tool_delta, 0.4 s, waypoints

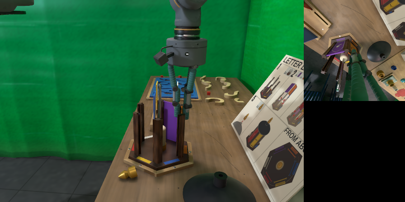R 85 249 595, -1 100 0, 99 1 -11, 16. Base. Camera 383, 0 34 94, 100 0 0

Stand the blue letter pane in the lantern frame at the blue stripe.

R509495397500500518500 B500500500
